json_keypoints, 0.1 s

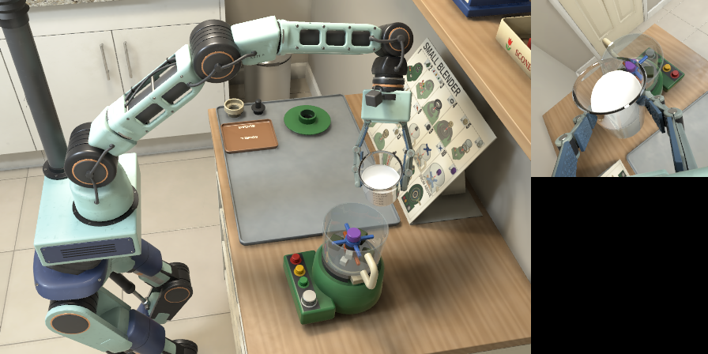R 620 -160 245, -13 -57 -82, -92 38 -12, 79. Base. Camera 246 -964 1080, 12 71 -70, 99 -16 0
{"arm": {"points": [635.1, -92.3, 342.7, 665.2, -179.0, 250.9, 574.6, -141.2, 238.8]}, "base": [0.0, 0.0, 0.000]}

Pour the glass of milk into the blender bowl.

{"arm": {"points": [623.2, -105.1, 353.1, 657.8, -180.7, 255.6, 577.0, -144.7, 240.3]}, "base": [0.0, 0.2, 0.000]}
